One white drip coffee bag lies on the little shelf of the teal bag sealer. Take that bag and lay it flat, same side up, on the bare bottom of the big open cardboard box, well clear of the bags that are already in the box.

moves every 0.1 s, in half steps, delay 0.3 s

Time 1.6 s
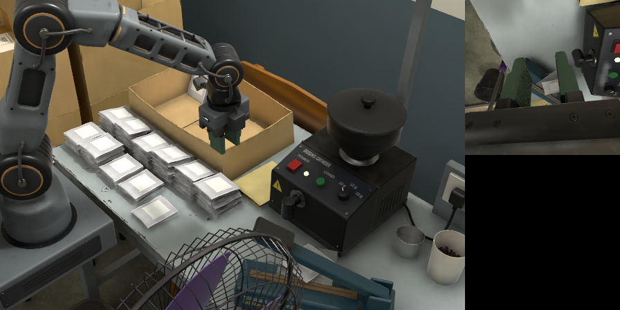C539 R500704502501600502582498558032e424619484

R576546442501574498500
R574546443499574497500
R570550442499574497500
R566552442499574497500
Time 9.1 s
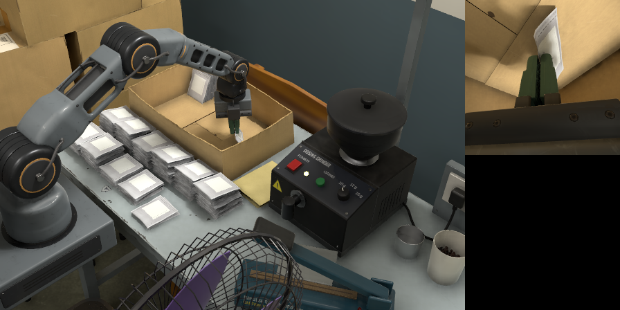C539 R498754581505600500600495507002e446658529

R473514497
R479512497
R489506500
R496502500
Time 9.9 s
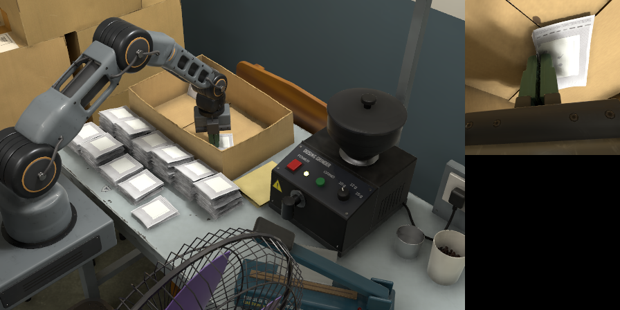C539 R487761581505600500600495507002e443656531

hold
hold
hold
hold
hold
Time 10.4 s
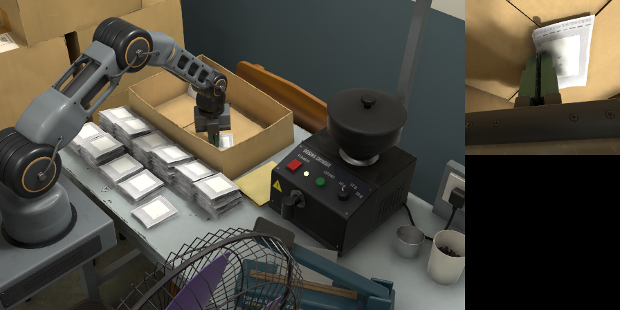C539 R487761581505600500600495506007e443656531

hold
R500490500500500500508
R500474500
R500452500500500500532
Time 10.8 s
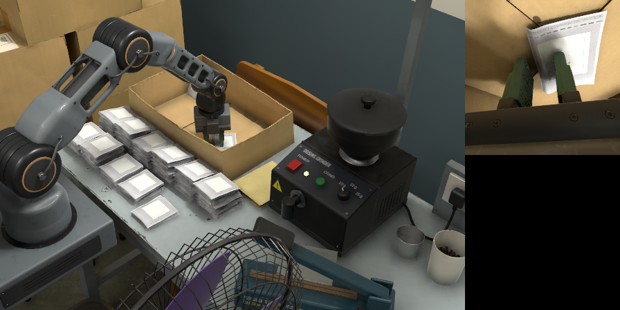C539 R487761581505600500600495507028e443656531

R498434499
R497418497
R494408493
R492404490
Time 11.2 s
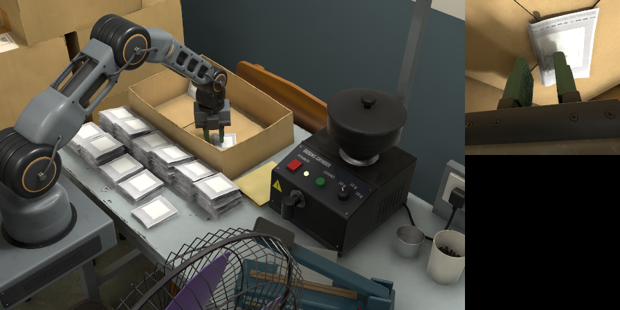C539 R487756581505600500600495506028e442653530

R485410484
R484420482
R484436482
R490460489
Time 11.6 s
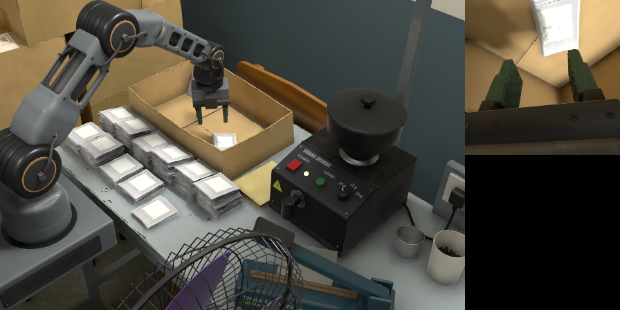C539 R486738579505600501600495507060e437642524

R495482496
hold
hold
hold
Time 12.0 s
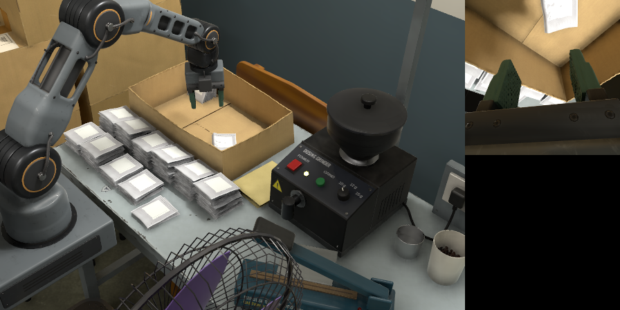C539 R483724576505600501600495507060e432634519

hold
hold
hold
hold
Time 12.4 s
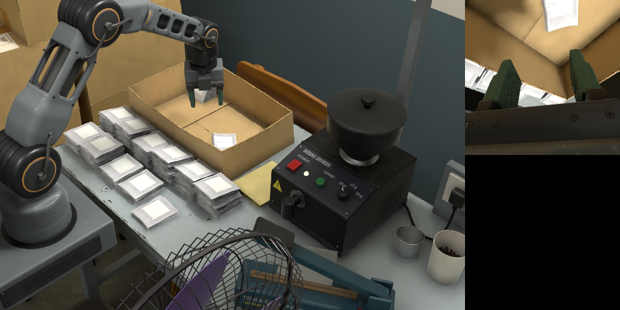C539 R483724576505600500600495507060e432634518

hold
hold
hold
hold
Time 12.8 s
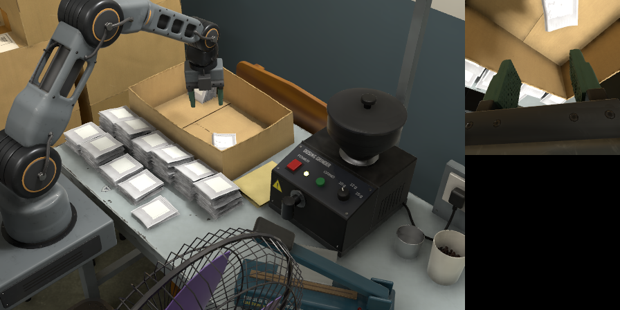C539 R483724576505600500600495507060e432634518

done
